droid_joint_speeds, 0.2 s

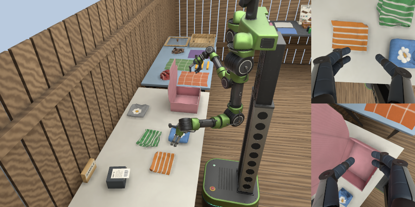R joints 57 -2 122 55 -94 105, 410 -488 272, 37 -8 -92, -81 -51 -28, 40, tips 0 -29 146, 12 28 146, -12 28 147. L joints 35 -8 113 47 -108 61, 432 331 167, 37 -1 -93, -1 -100 0, 59, tips 0 39 146, 12 -37 146, -12 -38 147. Torso joints 757. Base. Camera 181 1510 1299, 24 -79 -56, -97 -25 -7

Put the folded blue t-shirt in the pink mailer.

[-0.01, 0.00, 0.00, -0.01, 0.00, 0.00, 0.69, 0.000, 0.000, 0.000, 0.000, 0.000, 0.000, 0.000, 0.000, 0.000, 0.00, 0.01, -0.01, 0.00, 0.00, 0.00, 0.53, 0.000, 0.000, 0.000, 0.000, 0.000, 0.000, 0.000, 0.000, 0.000, 0.000, 0.023, -0.256, 0.00]
